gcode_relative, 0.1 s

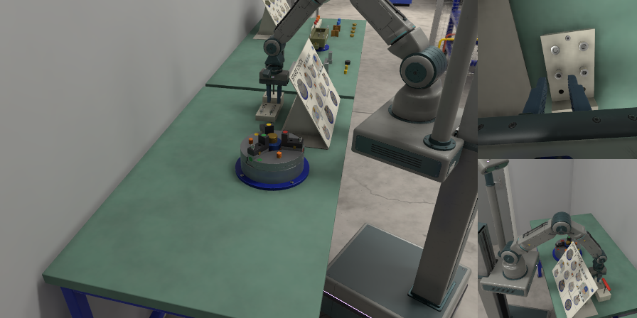R 591 72 911, 0 1 -100, 93 37 0, 29. Base. Camera -357 1366 1679, 56 -62 -55, -76 -65 -4

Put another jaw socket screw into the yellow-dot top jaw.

G91 G1 X0.1 Y0.0 Z-1.7
